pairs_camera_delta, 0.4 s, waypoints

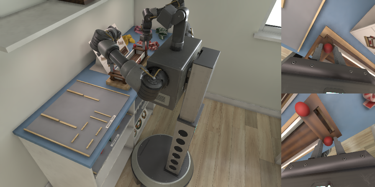R 44 -412 1665, -3 74 67, 71 -46 54, 36. L -213 -188 1406, -3 74 67, -1 -67 74, 36. Base. Camera 948, 3 -74 -67

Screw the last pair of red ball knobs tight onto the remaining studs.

R: position x=+0 y=-1 z=+0 rotation rx=+1.8 ry=-38.3 rz=-34.5 | L: position x=+0 y=+0 z=+0 rotation rx=+1.6 ry=-37.9 rz=-34.2 | base forward=+0 left=+0 turn_left=+0.0
